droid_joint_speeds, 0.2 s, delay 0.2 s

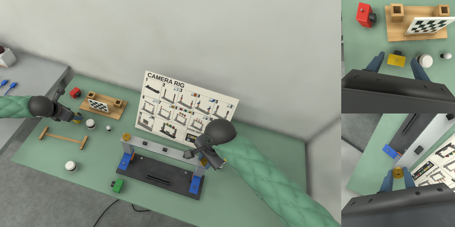R joints 107 72 -113 125 -90 82 90, 601 -398 236, 0 0 -100, 62 79 0, 27. L joints 64 59 -88 119 44 -59 54, 714 238 54, 48 -14 -87, -27 -96 0, 72. Torso joints 726. Base. Camera 271 -311 978, 54 10 -83, 29 -95 8

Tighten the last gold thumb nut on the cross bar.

[0.00, 0.00, 0.00, 0.00, 0.00, 0.00, 0.00, 0.84, -0.07, -0.02, -0.01, -0.05, -0.07, 0.05, 0.02, 0.34, 0.000, 0.000, 0.000, 0.00]
